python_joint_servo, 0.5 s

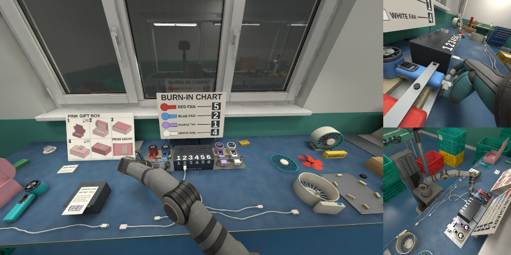R joints -45 59 10 48 126 -95 -17, 524 294 45, 55 -8 -83, -8 -100 4, 1, tips 13 29 90, 15 48 93, 5 38 52. Torso joints 364. Base. Camera 28 156 618, 85 -4 -53, -4 -100 0
arm.servo_j([-0.778, 1.036, 0.171, 0.841, 2.191, -1.653, -0.304])
arm.gripper.move(0.001)
arm.move_thumb(0.013, 0.029, 0.090)
arm.move_index(0.015, 0.048, 0.093)
arm.move_middle(0.005, 0.038, 0.052)
torso.move(0.364)
base.move(0.000, 0.000, 0.000)

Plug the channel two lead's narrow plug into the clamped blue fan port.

arm.servo_j([-0.777, 1.038, 0.171, 0.839, 2.191, -1.652, -0.306])
arm.gripper.move(0.005)
arm.move_thumb(0.013, 0.026, 0.090)
arm.move_index(0.015, 0.051, 0.093)
arm.move_middle(0.005, 0.037, 0.053)
